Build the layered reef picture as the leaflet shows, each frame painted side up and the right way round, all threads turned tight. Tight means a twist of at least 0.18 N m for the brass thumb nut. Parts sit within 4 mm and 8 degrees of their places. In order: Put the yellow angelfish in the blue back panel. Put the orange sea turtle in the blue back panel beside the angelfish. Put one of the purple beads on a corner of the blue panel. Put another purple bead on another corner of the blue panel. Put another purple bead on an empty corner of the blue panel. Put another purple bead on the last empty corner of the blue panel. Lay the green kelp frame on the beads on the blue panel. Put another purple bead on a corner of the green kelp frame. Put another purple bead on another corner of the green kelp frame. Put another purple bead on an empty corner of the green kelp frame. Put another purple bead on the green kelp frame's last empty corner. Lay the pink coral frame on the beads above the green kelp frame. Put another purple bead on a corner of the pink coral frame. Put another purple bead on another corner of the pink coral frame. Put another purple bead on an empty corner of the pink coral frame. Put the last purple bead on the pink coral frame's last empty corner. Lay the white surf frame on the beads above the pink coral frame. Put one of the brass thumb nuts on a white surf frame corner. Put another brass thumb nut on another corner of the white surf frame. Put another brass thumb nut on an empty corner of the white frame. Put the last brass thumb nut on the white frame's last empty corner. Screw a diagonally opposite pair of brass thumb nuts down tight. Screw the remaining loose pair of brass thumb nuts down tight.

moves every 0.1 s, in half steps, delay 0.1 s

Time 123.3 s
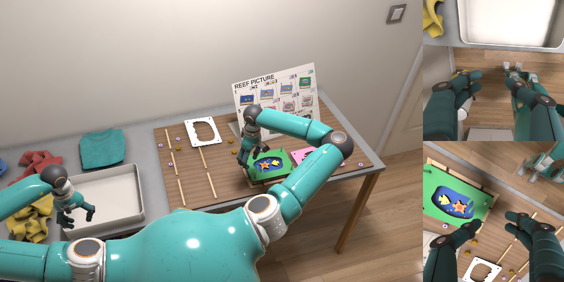C544 R525752477500600501428501430040t500471645i512527646m488527647e584689433 L375746410500600500597500526039t500528645i512473647m488473647e331681350

hold
hold
hold
hold
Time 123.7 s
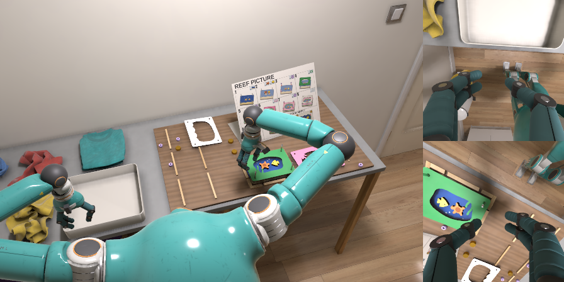C544 R525752477500600500428500430040t500471645i512527646m488527647e584689433 L375746410500600500597500526039t500528645i512473647m488473647e331681350

B500499500
B500498501
B499496502
B499493503
R502500499 B499491504
